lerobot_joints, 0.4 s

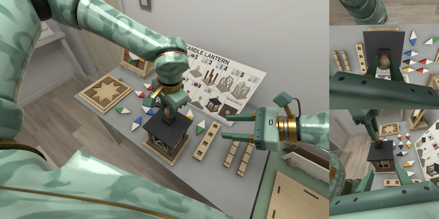R joints 68 61 -82 125 -89 42 -48, 370 -84 1074, 7 82 -57, 100 -9 -1, 58. L joints 112 30 -117 120 -107 80 -147, 368 114 1057, -1 0 -100, 49 87 0, 30. Torso joints 419. Base. Head 21 54. Camera 109 26 1446, 55 21 -81, 36 -93 0
{"right_j1.pos": 68.3, "right_j2.pos": 60.6, "right_j3.pos": -82.0, "right_j4.pos": 124.9, "right_j5.pos": -89.2, "right_j6.pos": 42.1, "right_j7.pos": -48.0, "right_grip.pos": 53, "left_j1.pos": 111.6, "left_j2.pos": 30.2, "left_j3.pos": -116.9, "left_j4.pos": 119.8, "left_j5.pos": -107.0, "left_j6.pos": 79.9, "left_j7.pos": -147.3, "left_grip.pos": 28, "t1.pos": 419.1, "forward.pos": 0.0, "left.pos": 0.0, "turn_left.pos": 0.0, "pan.pos": 21.2, "tilt.pos": 54.1}

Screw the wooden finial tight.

{"right_j1.pos": 68.3, "right_j2.pos": 60.6, "right_j3.pos": -82.0, "right_j4.pos": 124.9, "right_j5.pos": -89.2, "right_j6.pos": 42.1, "right_j7.pos": -48.0, "right_grip.pos": 53, "left_j1.pos": 111.5, "left_j2.pos": 30.2, "left_j3.pos": -116.8, "left_j4.pos": 119.9, "left_j5.pos": -107.1, "left_j6.pos": 79.9, "left_j7.pos": -147.2, "left_grip.pos": 38, "t1.pos": 419.1, "forward.pos": 0.0, "left.pos": -0.1, "turn_left.pos": 0.0, "pan.pos": 21.1, "tilt.pos": 54.1}
